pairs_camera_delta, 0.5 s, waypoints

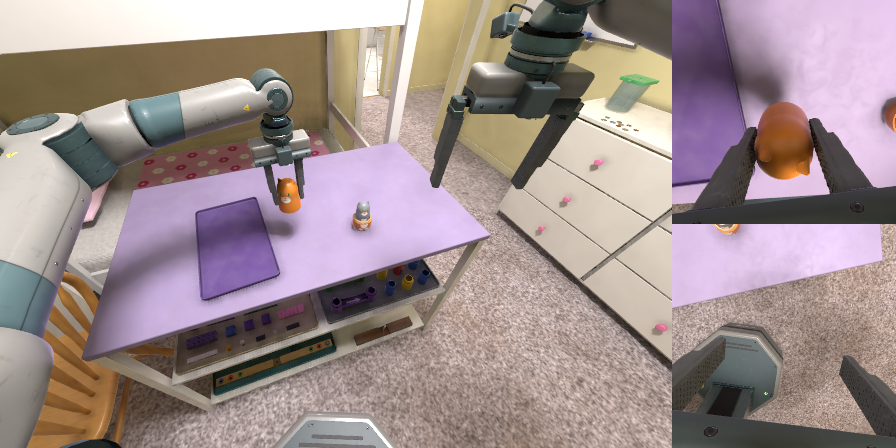R 238 -76 431, 0 69 72, 100 2 -2, 128. L -126 -74 682, 0 69 72, 92 -28 27, 57. Base. Camera 1354, 0 -69 -73

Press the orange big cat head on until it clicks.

R: position x=+1 y=+0 z=+0 rotation rx=+0.1 ry=+0.0 rz=+0.0 | L: position x=+209 y=-26 z=+24 rotation rx=+0.8 ry=-9.7 rz=-10.3 grip=-10 | base forward=+0 left=+0 turn_left=+0.0
